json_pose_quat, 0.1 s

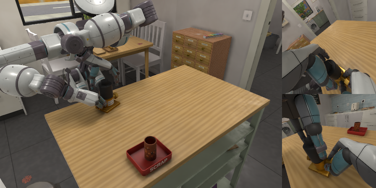R 573 -294 894, -21 62 -76, 95 31 -1, 7, tips 24 40 151, 23 78 154, 9 56 79. L 563 -248 985, 0 -1 -100, -31 -95 1, 98, tips 21 1 153, 30 -117 155, 6 -117 154. Camera 1338 -715 1463, -63 58 -52, 69 72 -3
{"right": {"position": [0.573, -0.294, 0.894], "rotation": [0.281, -0.553, -0.758, -0.201], "gripper": 0.007, "thumb": [0.024, 0.040, 0.151], "index": [0.023, 0.078, 0.154], "middle": [0.009, 0.056, 0.079]}, "left": {"position": [0.563, -0.248, 0.985], "rotation": [0.004, 0.988, -0.157, -0.001], "gripper": 0.098, "thumb": [0.021, 0.001, 0.153], "index": [0.030, -0.117, 0.155], "middle": [0.006, -0.117, 0.154]}}

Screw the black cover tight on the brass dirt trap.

{"right": {"position": [0.573, -0.293, 0.895], "gripper": 0.000, "thumb": [0.029, 0.070, 0.139], "index": [0.030, 0.044, 0.139]}, "left": {"position": [0.564, -0.247, 0.985], "rotation": [0.003, 0.987, -0.160, -0.001], "gripper": 0.096, "thumb": [0.021, -0.001, 0.153], "middle": [0.006, -0.114, 0.154]}}
